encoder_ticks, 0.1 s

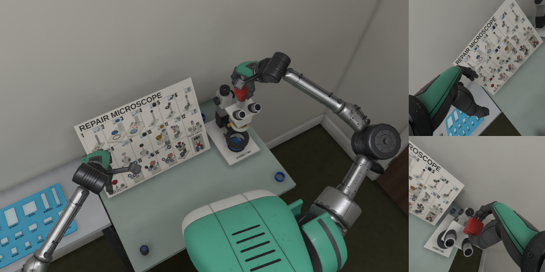R joints 147 65 -108 101 91 -78 33, 550 -301 328, 1 -2 -100, 100 2 1, 38, tips 15 20 124, 24 73 126, 6 73 126, -10 43 56, -22 42 51. L joints 112 63 -74 119 81 -82 41, 501 180 267, 1 1 -100, -97 26 -1, 83, tips 15 2 124, 24 -95 125, 6 -96 125, -10 -40 66, -21 -40 59. Torso joints 176. Base. Camera -44 184 1229, 47 -27 -84, -48 -88 2
3721,2790,817,3196,3082,1156,2428,38,15,20,124,24,73,126,6,73,126,-10,43,56,-22,42,51,3328,2768,1209,3404,2974,1111,2520,83,15,2,124,24,-95,125,6,-96,125,-10,-40,66,-21,-40,59,176,0,0,2048

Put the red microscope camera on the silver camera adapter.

3720,2791,817,3198,3080,1157,2428,23,16,30,122,23,69,125,6,67,123,-11,42,56,-22,42,51,3328,2768,1210,3404,2974,1111,2520,83,15,3,124,24,-96,125,6,-96,125,-10,-40,66,-22,-40,59,176,0,0,2048
